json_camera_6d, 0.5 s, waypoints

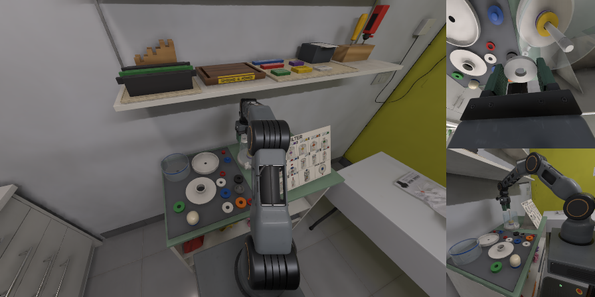R 115 -59 819, 0 74 68, 95 -22 24, 55. Base. Camera 744, 0 -73 -68
{"arm": {"position": [0.115, -0.059, 0.819], "rotation": [-0.325, -0.639, 0.697, 0.946, -0.219, 0.241], "gripper": 0.055}, "base": [0.000, 0.000, 0.000]}

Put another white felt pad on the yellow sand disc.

{"arm": {"position": [0.181, -0.089, 0.850], "rotation": [-0.322, -0.640, 0.697, 0.947, -0.219, 0.236], "gripper": 0.045}, "base": [0.000, 0.000, 0.001]}
